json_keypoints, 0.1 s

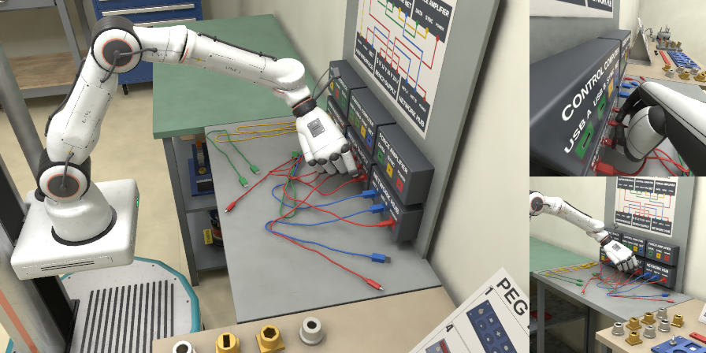R 783 -65 53, 52 -1 -85, -3 -100 0, 0, tips 20 55 154, 26 80 157, 9 64 88, -15 61 79, -31 60 72. Base. Camera 428 -953 775, 11 78 -62, 99 -16 -3
{"arm": {"points": [719.9, -63.7, 155.6, 782.9, -55.0, 53.3, 782.4, -75.0, 53.3], "thumb": [19.7, 55.1, 153.6], "index": [25.8, 79.8, 157.2], "middle": [8.9, 64.0, 88.3], "ring": [-14.5, 61.4, 78.9], "little": [-31.5, 59.8, 71.7]}, "base": [0.0, 0.0, 0.000]}

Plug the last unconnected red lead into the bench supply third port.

{"arm": {"points": [726.9, -62.1, 150.6, 790.4, -53.6, 48.6, 790.0, -73.6, 48.6], "thumb": [27.9, 78.4, 140.1], "index": [30.8, 56.4, 141.8], "middle": [8.9, 64.0, 88.4], "ring": [-14.8, 61.6, 78.6], "little": [-30.8, 59.8, 72.5]}, "base": [-0.2, 0.0, 0.000]}
